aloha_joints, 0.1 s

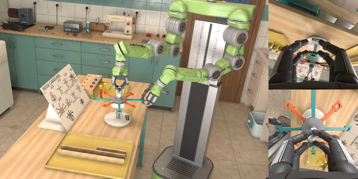R joints 15 10 81 14 49 -133 88, 566 -326 1087, 0 0 -100, 59 -81 0, 0, tips 18 -7 143, 18 3 143, -18 6 142, -18 -5 141. L joints -37 -11 67 45 44 -89 -79, 469 -189 1000, 17 -50 -85, 81 57 -18, 27, tips 18 22 147, 18 -21 147, -18 -22 147, -18 22 147. Torso joints 834. Base. Camera 1868 487 1809, -79 -43 -43, -50 86 7
[-0.649, -0.200, 1.175, 0.793, 0.770, -1.557, -1.385, 0.21, 0.018, 0.022, 0.147, 0.018, -0.021, 0.147, -0.018, -0.022, 0.147, -0.018, 0.022, 0.147, 0.258, 0.174, 1.420, 0.242, 0.857, -2.325, 1.536, 0.00, 0.018, -0.007, 0.143, 0.018, 0.003, 0.143, -0.018, 0.006, 0.142, -0.018, -0.005, 0.141, 0.834, 0.000, 0.000, 0.000]

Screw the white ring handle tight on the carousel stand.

[-0.649, -0.203, 1.185, 0.785, 0.770, -1.557, -1.384, 0.22, 0.018, 0.022, 0.147, 0.018, -0.021, 0.146, -0.018, -0.022, 0.147, -0.018, 0.022, 0.147, 0.258, 0.176, 1.445, 0.205, 0.846, -2.308, 1.777, 0.01, 0.018, -0.011, 0.144, 0.018, 0.006, 0.145, -0.018, 0.009, 0.144, -0.018, -0.010, 0.144, 0.833, 0.000, 0.000, 0.000]
